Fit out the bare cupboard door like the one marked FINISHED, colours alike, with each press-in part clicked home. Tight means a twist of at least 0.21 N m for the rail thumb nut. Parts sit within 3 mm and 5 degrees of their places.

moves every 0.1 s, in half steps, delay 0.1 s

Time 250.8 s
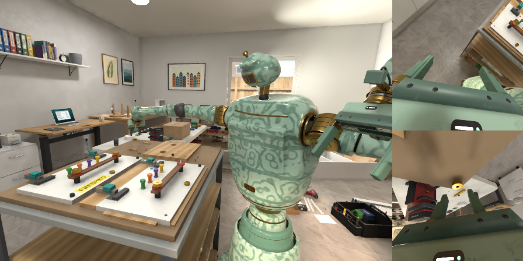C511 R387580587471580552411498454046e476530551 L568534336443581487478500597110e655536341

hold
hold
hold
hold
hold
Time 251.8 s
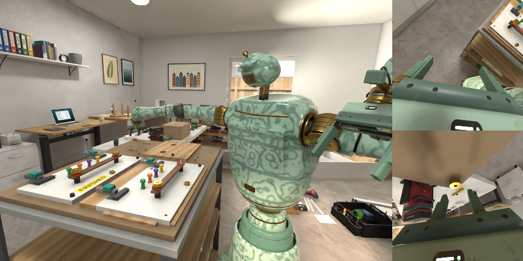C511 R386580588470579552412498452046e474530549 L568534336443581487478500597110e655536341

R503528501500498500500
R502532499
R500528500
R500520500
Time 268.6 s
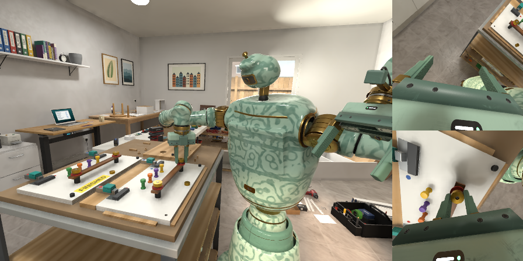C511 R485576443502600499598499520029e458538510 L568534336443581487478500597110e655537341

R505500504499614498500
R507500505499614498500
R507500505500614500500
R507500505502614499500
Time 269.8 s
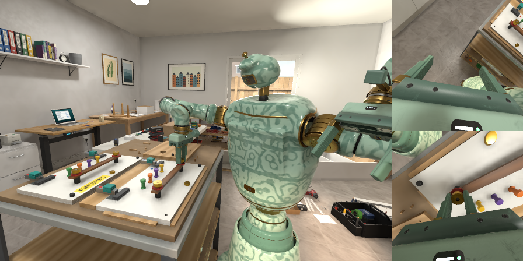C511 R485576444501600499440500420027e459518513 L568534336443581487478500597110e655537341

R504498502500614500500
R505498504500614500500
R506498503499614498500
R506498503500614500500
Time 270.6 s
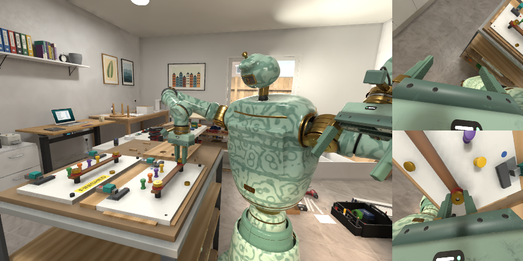C511 R484576443501600499423502564027e463505513 L568534336443581487478500597110e655537341

R506498503501612497500
R506498503499614498500
R508498502502614499500
R508498502501606497500
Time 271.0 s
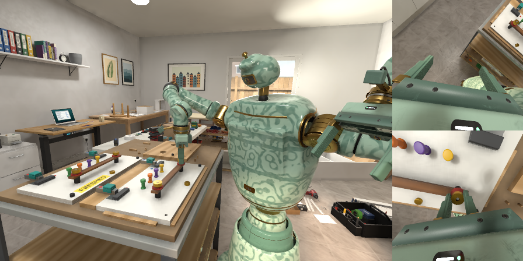C511 R484576444501600499493501600027e466498512 L568534336443581487478500597110e655537341

R508498502499570498500
hold
hold
hold
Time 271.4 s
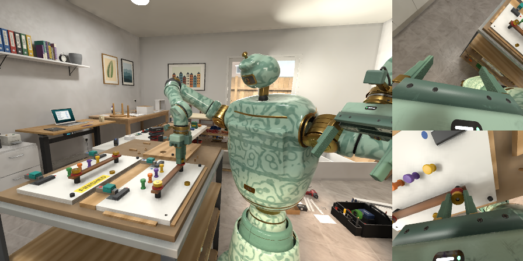C511 R484576444501600499542500591027e468494511 L568534336443581487478500597110e655537341

R508498502502500499515
hold
hold
hold
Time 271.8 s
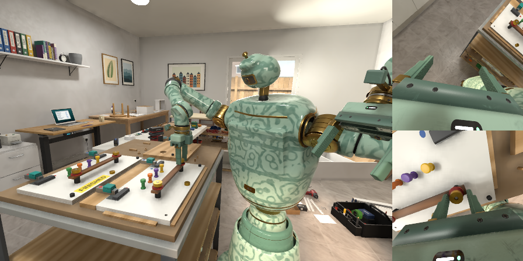C511 R485576444502600500542500591042e468493510 L568534336443581487478500597110e655537341

R500500500497476499500
R500498500497432499500
R500500500500400500500
R500500500500388500500
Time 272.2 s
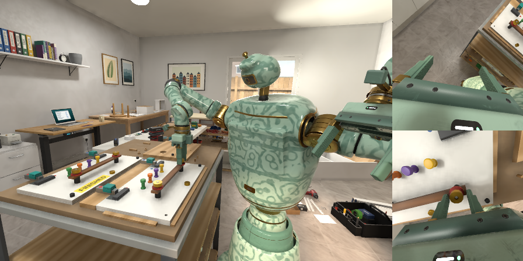C511 R485576444502600499521501598042e467496511 L568534336443581487478500597110e655537341

R500500500500386500500
R501500502500386500500
R501500502500388500500
R500500500500386500500
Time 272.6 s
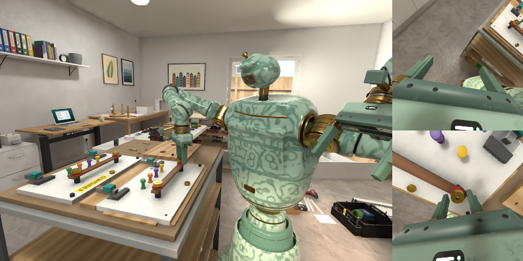C511 R485576444502600499444502583042e464503512 L568534336443581487478500597110e655537341

R500500500500386500500
R500500500500388500500
R500500500500386500500
R500500500500386500500
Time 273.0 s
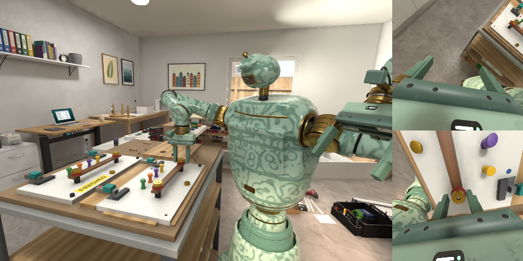C511 R485576444502600499401502516042e461510513 L568534336443581487478500597110e655537341

R500500500500386500500
R501498502500386500500
R501498502500386500500
R500500500500388500500
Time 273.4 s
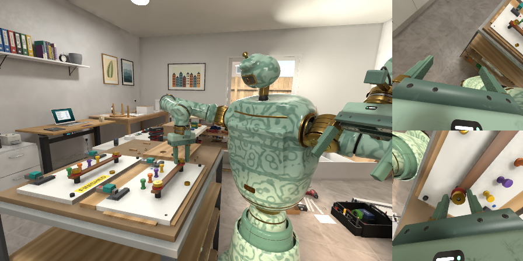C511 R485576444502600500422501438042e460516513 L568534336443581487478500597110e655537341

R502500499500388500500
R502500499500388500500
R501500502500386500500
R500500500500386500500
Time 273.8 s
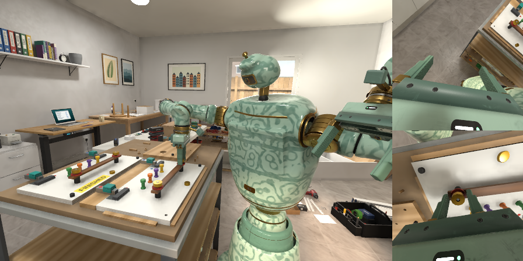C511 R485576444502600499491500400042e459523513 L568534336443581487478500597110e655537341

R500500500500386500500
R500500500500386500500
R501500502500386500500
R502500499500386500500
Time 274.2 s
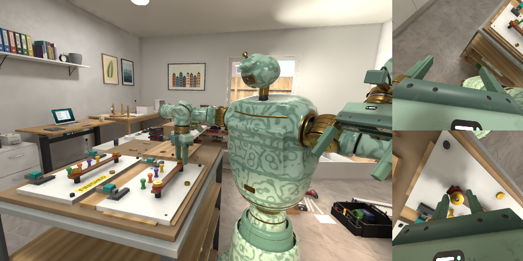C511 R485576444502600499567498426042e458529512 L568534336443581487478500597110e655537341

R502500499502388499500e499538491
R500498500502386499500
R500498500500386500500
R500500500500386500500
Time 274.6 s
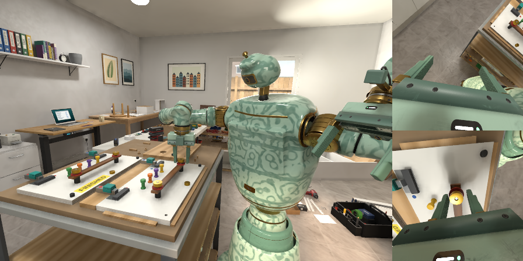C511 R485576444502600499600498499042e458536511 L568534336443581487478500597110e655536341

R502500499500410500500
R500500500500452500500
hold
R501500502500498500500
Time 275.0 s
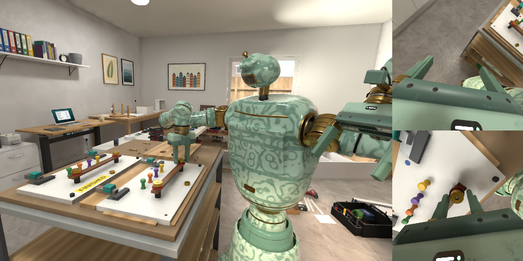C511 R485576444502600499582499557042e458542509 L568534336443581487478500597110e655536341

R501500502500500500500
R502498499500500500460
R502498499500500500460
R503498501500500500471
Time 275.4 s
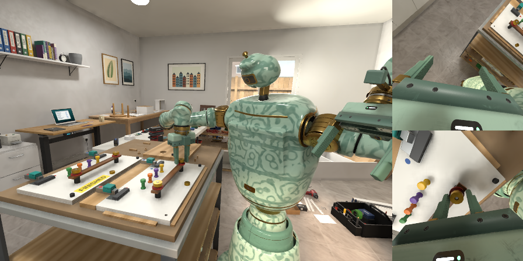C511 R485576444502600499582499558029e458542509 L568534336443581487478500597110e655536341

hold
R504498502500524500500
R504500502500566500500
R504500502500598500500
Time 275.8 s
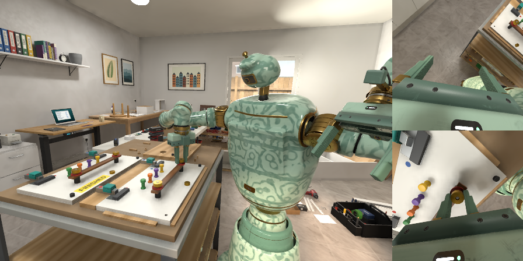C511 R485576444502600499588499547028e458541510 L568534336443581487478500597110e655536341

R504500502500608500500e498472508
R504500502500610500500
R505500504500612500500
R506500503500612500500
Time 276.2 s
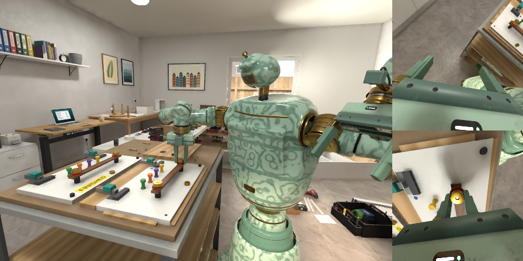C511 R484576443502600499596498474028e458535511 L568534336443581487478500597110e655536341

R506500503500610500500
R506500503500610500500
R506500503500610500500
R508500502499610498500
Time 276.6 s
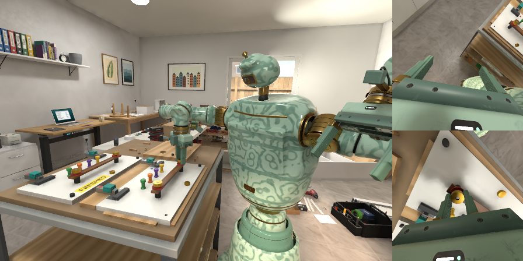C511 R484576444501600499549498413028e458528512 L568534336443581487478500597110e655536341

R508500502499610498500
R508500502499610498500
R508500502501610497500
R505498501502610499500
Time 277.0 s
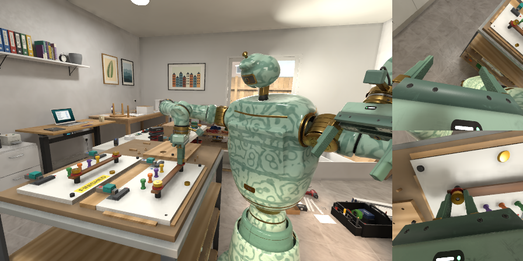C511 R485576444501600499473499404027e459522513 L568534336443581487478500597110e655536341

R504498502500610500500
R504498502500612500500
R504498502501610497500
R505498504499610498500
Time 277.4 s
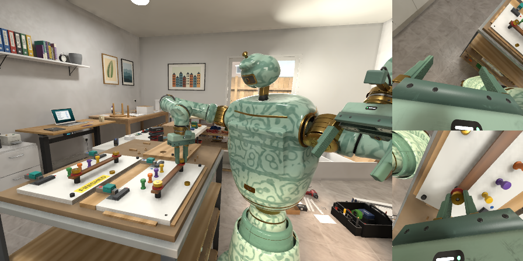C511 R485576443501600499413501451027e460516513 L568534336443581487478500597110e655536341

R505498504500612500500
R505498504501612497500
R506498503501612497500
R506498503502612499500
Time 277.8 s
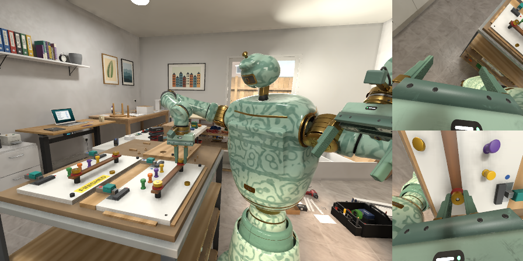C511 R484577443501600499404502527027e461510513 L568534336443581487478500597110e655536341

R506498503501610497500
R507498505499610498500
R507498505502610499500
R507498505501612497500
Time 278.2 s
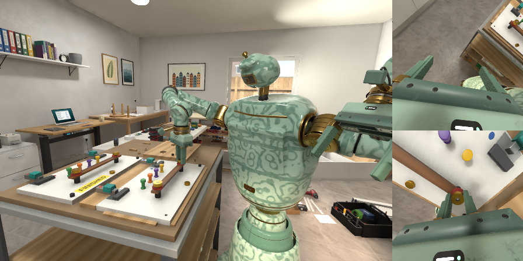C511 R484577443501600499451502587027e463504513 L568534336443581487478500597110e655536341

R508498502501610497500
R508498502501610497500
R508498502501610497500
R508498502501588497500
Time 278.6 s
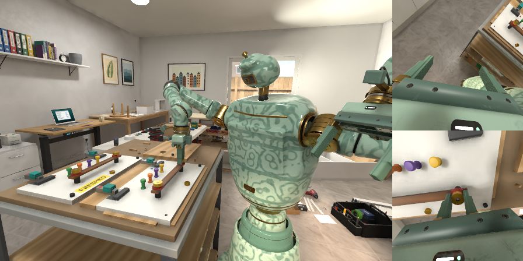C511 R484577444501600499527501596027e466497511 L568534336443581487478500597110e655536341

R508498502500546500500
hold
hold
hold
R508498502501500497515
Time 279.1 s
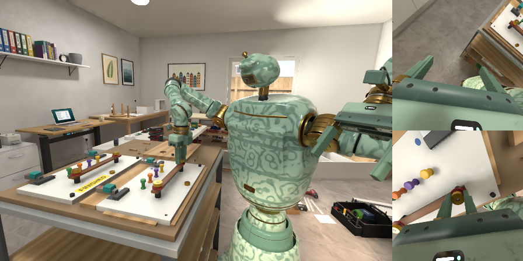C511 R484577444501600499554500584027e468493510 L568534336443581487478500597110e655536341

hold
hold
hold
R498500501500476500500
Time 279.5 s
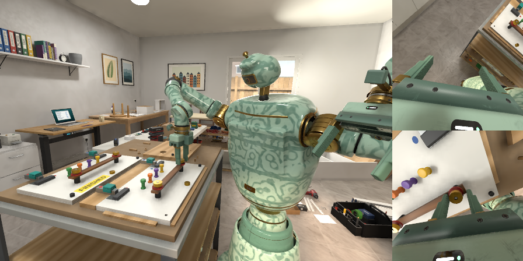C511 R485577444502600499554499584042e468493510 L568534336443581487478500597110e655536341

R500500500498432501500
R500498500498400501500
R500500500500390500500
R500500500500388500500
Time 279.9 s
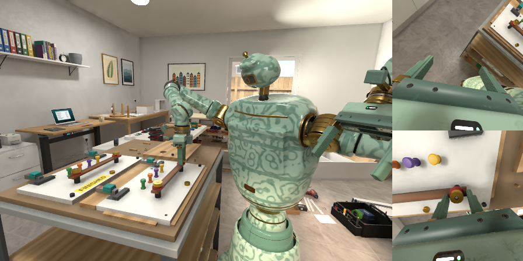C511 R485576444502600499505501600042e466497511 L568534336443581487478500597110e655536341

R500500500500386500500
R501500502500386500500
R501500502500388500500
R500500500500386500500
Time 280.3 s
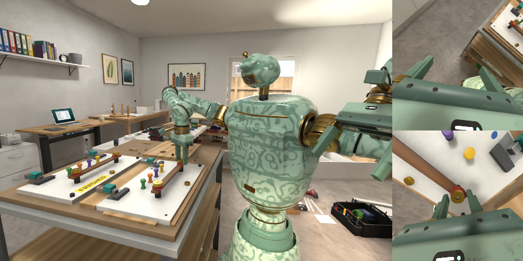C511 R485577444502600499431502572042e463504512 L568534336443581487478500597110e655536341

R500500500500386500500
R500500500500386500500
R500500500500386500500
R500498500500386500500
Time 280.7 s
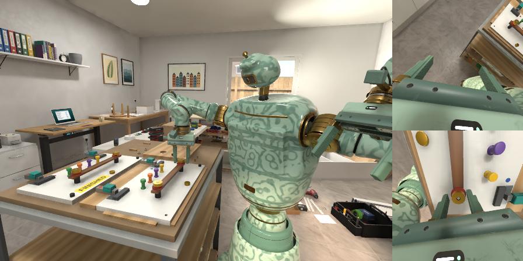C511 R485577444502600499400502499042e461511513 L568534336443581487478500597110e655536341

R501498502500386500500
R501500502500388500500
R500500500500388500500
R500500500500386500500
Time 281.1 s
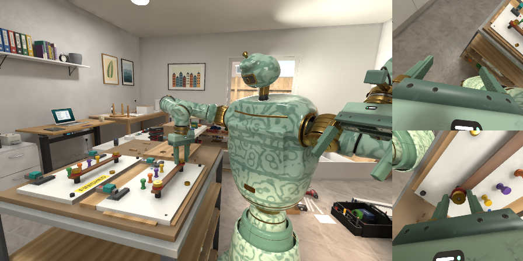C511 R485577444502600499432501426042e460517513 L568534336443581487478500597110e655536341

R500500500500386500500
R502500499500386500500
R502500499500386500500
R500500500500388500500
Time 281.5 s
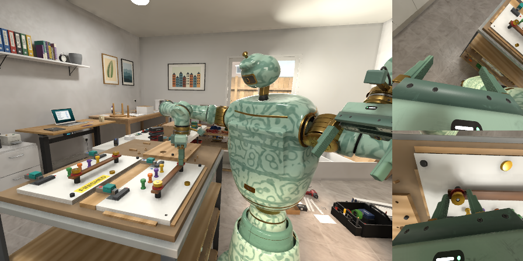C511 R485577444502600499509499400042e459524513 L568534336443581487478500597110e655536341

R500500500500388500500
R501498502500386500500
R501498502500386500500
R500500500500386500500
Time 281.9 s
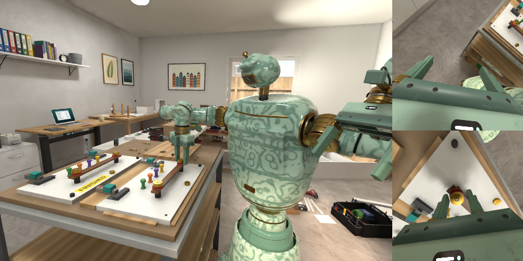C511 R485576444502600499579498438042e458530512 L568534336443581487478500597110e655536341

R500500500500386500500
R502500499500388500500e501538490
R502500499500388500500
R500500500500408500500
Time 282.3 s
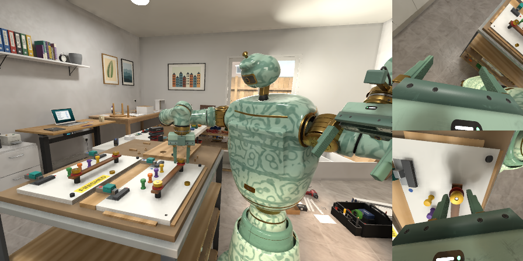C511 R485576444502600499599498515042e458537511 L568534336443581487478500597110e655536341

R500500500501452502500
R501500502501484502500
hold
hold
